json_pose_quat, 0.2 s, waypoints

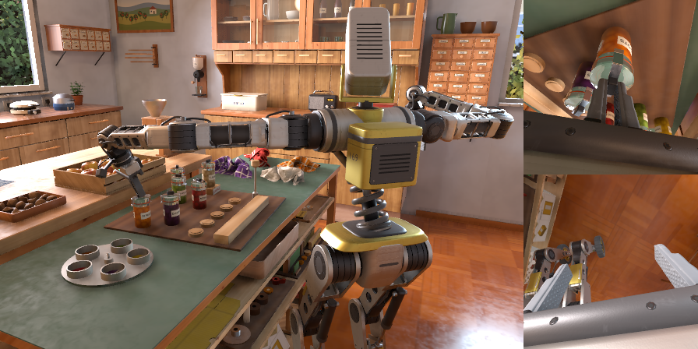R 295 -359 228, 0 0 -100, 0 -100 0, 110. L 316 651 129, 16 -34 -93, 91 41 0, 11. Base. Camera -998 619 555, 92 -27 -28, -28 -96 1
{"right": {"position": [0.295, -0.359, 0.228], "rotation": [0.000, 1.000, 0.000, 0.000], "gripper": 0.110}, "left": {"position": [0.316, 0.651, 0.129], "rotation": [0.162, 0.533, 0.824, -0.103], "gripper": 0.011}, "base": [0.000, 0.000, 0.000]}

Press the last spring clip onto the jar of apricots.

{"right": {"position": [0.295, -0.360, 0.228]}, "left": {"position": [0.316, 0.651, 0.127], "rotation": [0.162, 0.532, 0.824, -0.102], "gripper": 0.026}}
